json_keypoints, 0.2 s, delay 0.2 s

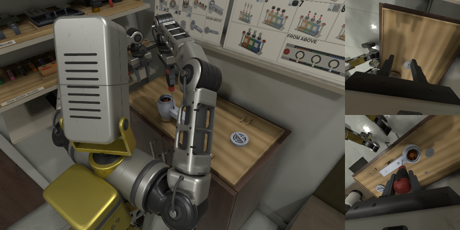R 433 79 260, 1 0 -100, 57 82 1, 33. L 512 314 160, 0 0 -100, 96 -30 0, 45. Base. Camera -110 -346 683, 58 47 -67, 56 -82 -9
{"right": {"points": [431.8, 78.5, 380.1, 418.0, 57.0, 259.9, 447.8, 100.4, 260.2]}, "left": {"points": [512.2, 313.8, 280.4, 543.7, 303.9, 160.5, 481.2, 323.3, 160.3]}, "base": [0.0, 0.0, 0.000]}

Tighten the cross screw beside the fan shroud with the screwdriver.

{"right": {"points": [431.7, 78.4, 380.1, 422.2, 62.9, 259.9, 443.4, 94.4, 260.2]}, "left": {"points": [512.7, 313.7, 280.1, 544.2, 303.8, 160.2, 481.6, 323.1, 160.1]}}
